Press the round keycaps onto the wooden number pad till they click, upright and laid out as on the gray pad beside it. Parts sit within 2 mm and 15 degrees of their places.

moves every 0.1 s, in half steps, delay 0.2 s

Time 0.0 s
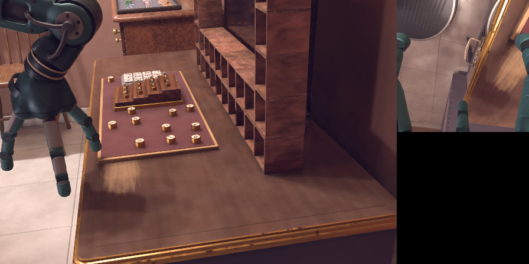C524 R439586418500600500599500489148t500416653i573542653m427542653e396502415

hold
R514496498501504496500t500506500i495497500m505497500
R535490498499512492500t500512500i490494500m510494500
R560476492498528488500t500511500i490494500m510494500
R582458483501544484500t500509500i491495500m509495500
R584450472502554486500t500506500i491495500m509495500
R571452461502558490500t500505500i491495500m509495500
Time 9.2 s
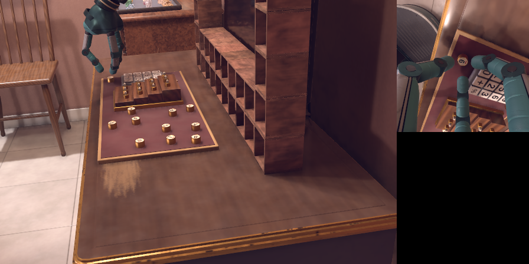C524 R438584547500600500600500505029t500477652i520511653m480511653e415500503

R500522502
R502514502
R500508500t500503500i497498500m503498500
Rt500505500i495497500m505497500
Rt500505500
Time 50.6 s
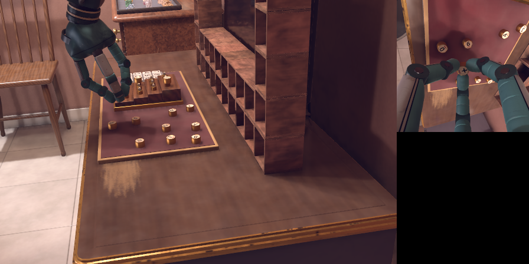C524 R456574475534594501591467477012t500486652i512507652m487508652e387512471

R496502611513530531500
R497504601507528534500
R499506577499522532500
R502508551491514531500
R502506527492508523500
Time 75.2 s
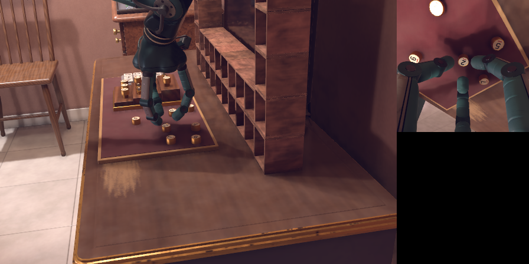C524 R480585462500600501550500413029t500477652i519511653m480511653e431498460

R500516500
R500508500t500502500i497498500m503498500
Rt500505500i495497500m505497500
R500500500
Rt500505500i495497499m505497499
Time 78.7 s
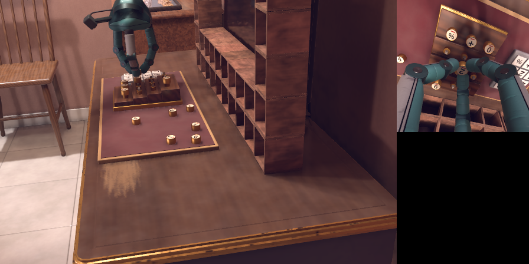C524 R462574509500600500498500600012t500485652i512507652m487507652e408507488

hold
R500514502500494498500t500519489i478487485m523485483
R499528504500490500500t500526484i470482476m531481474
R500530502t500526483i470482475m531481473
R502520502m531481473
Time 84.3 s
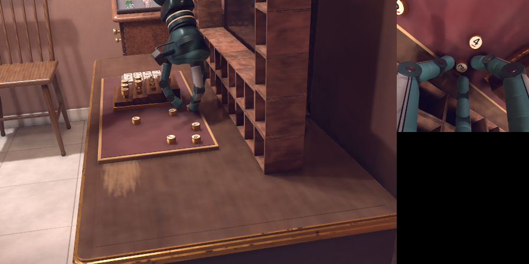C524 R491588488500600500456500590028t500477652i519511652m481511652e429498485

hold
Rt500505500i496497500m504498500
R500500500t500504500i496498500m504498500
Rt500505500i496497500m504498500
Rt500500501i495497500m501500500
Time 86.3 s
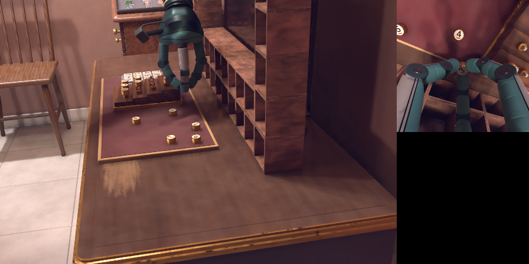C524 R488576490502600501509499600012t500486652i512507652m487508652e429498486

R472476509525606474500
R474482508533606475500
R474488508538604480500
R476492510538602492500
R478496510535602508500m515490491
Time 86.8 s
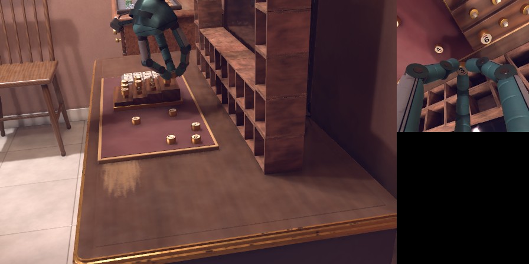C524 R482570493530595507584470545012t500486652i512507652m487508652e414506478

R480500511531604523500m515490491
R480504511525604533500m515490491
R480506511518604536500m515490491
R480506511512606537500m515490491
R480506513507606534500m515489491
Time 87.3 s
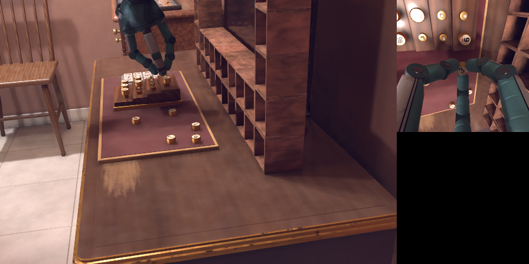C524 R476570495522597505585483450012t500486652i512507652m487508652e413507474

R478506512503608529500m515489491
R474504510501608516500m515489491
R474504510501608506500m515489491
R474504512500608500500m515489491
R474504510500606498500m515489491
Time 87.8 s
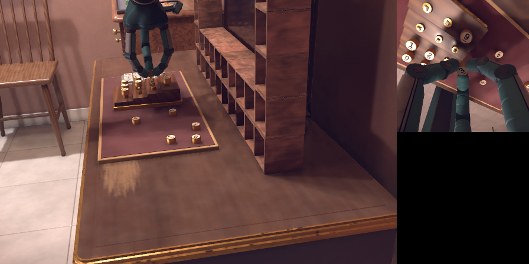C524 R469572498500600500505500400012t500485652i512507652m487508652e403510473

R476504510500598498500m515489491
R482506511500586500500m515489491
R488508508500562498500m515489491
R493508505500540498500m515489491
R496504501500518500500m515489491
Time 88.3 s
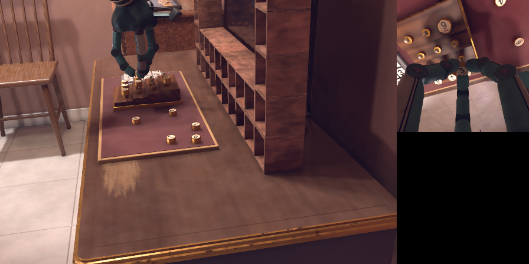C524 R464573501499600500430499428012t500485652i512507652m487508652e388512471

Rm515489491
R500500500500500500500m515489491
Rm515489491
R500502500t499515492i483490489m518487488
R500516498500506500500t499523486i473485480m528481478
R503528496500510500500t499526484i470483476m531480474
R500528498t499526483i470483475m531479473
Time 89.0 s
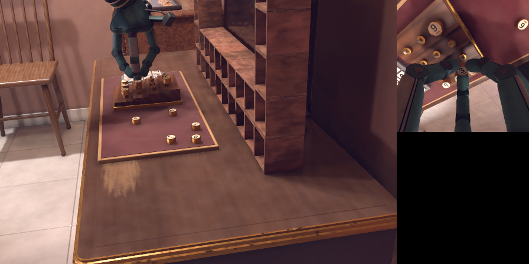C524 R463574501500600500418500442012t500486652i511507652m487508652e386512471

R500520500i470483476m531479474
R500516500m531479474
R500516500m531479473
R500516500t499525484m531479473
R500518500t499525484m531479474
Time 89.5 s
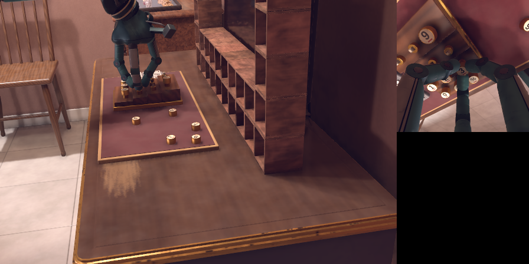C524 R463580501500600500416500445011t500486651i511506651m487507652e386512471

R500522500t499525484m531479474
R498526500i470482474
R498528500
R500522500
R498512500
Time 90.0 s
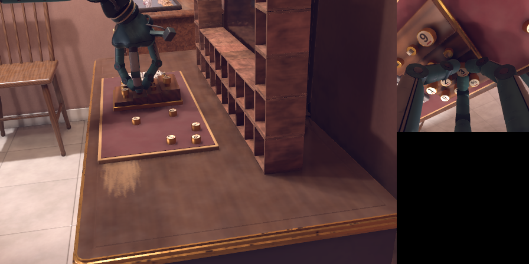C524 R463582501501600501416501445010t500487651i511506650m487508651e387512471

R498500500
R498496502
R500494502
R500492500
hold
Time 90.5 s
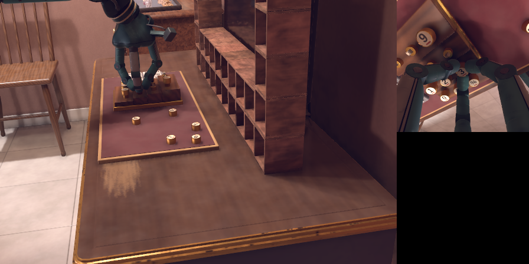C524 R463581501500600500416500445011t500486651i511506650m487508651e386512471

hold
Rt500520489i477486483m525485482
Rt500507497i491495495m509495495
Rt500499500i500500499m499500500
Rt500499500i501500500
Rt500499499i501500499m499500499
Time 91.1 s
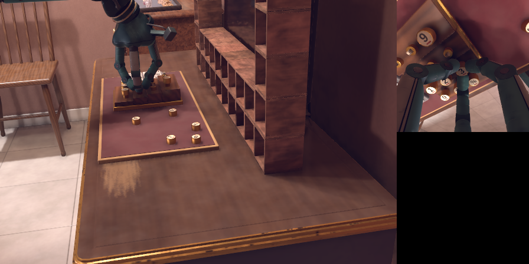C524 R463581501500600500416500445013t500485652i511507651m486508652e386512471

Rt500499499
Ri500500499m500500499
R498502500
R498498500t500497500i502501500m498501500
R498486500t500496501i505503501m497502501
R500472498500502500500t500496502
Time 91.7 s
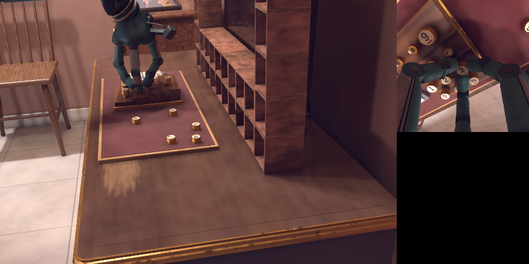C524 R463580501500600500416500445018t500483651i514508650m484509651e386512471

R510472489500506500500t500497501i504502501
R520480475500510502500m499501500
R541490450500518502500i502501501
R559498429500526500500t500499500
R565508418500532500500
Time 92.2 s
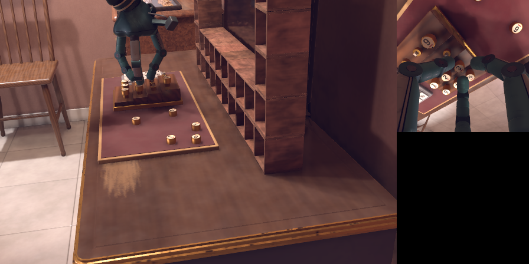C524 R468574495500600500412500452027t500478652i519511652m481511652e389512471

R567512416498532500500
R567514416498532500500
R565514418498530498500
R559516425498528498500
R551518436498526500500
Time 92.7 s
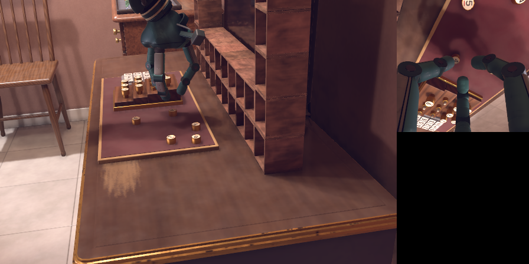C524 R486578473500600500402500480028t500477652i519511652m481511652e403510470

R539522452498518500500
R523522471500512498500
R510512488
R503502496
R500500502498500500500
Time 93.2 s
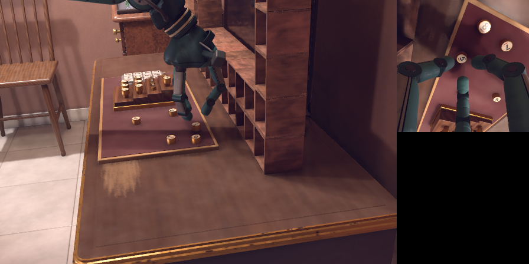C524 R495583462500600501400500495028t500477652i519511652m481511652e413507468

hold
R500500500
R500502500
R500514500
R500526502
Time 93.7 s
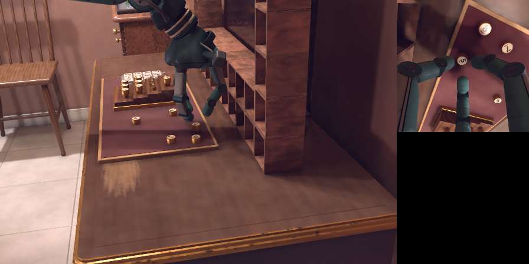C524 R495583462500600500400500495028t500477652i519511652m481511652e414507468

R500526502
R500522502
R502514500
R500508500t500502500i498499500m502499500
R500504500t500504500i496498500m504498500
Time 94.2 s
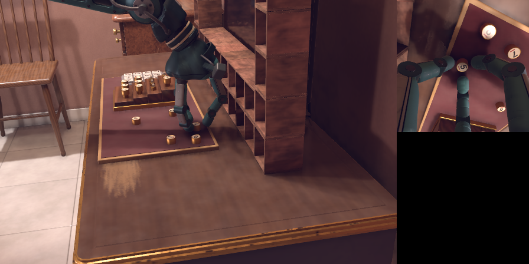C524 R495589462500600500400500495028t500477652i519511652m481511652e416506467

Rt500504500
Rt500504500i496498500m504498500
Rt500504500i496498500m504498500
Rt500504500i496498500m504498500
Rt500502500i498499500m504498500
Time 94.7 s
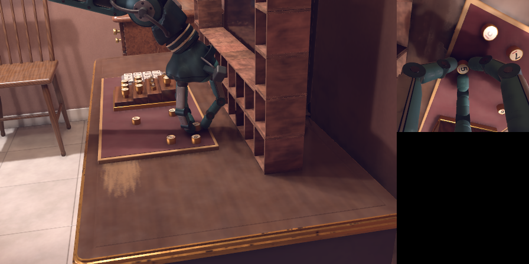C524 R495589462500600500400500495017t500483652i515509653m486508652e417506467

Rt500499500i500500499m504497500
Rt500505498i493496497m505497497
Rt500510495i487492493m511494493
R500498500t500512494i485491492m513493492
R500488500t500510496i488493494m510494495
